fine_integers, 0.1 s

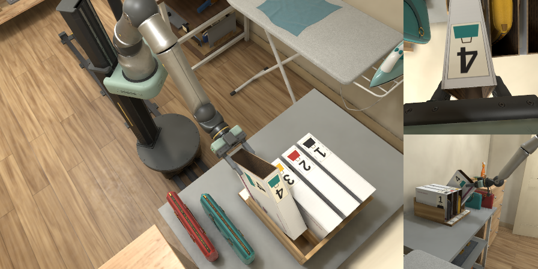R 619 -388 237, 79 -56 -27, 58 82 0, 58. Base. Camera 714 -774 1142, -26 44 -86, 95 29 -13
61879,-38843,23733,5675,17764,-4295,5753,0,0,0

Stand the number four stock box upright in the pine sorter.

60104,-37561,21311,5579,17607,-4377,5392,-3,3,0
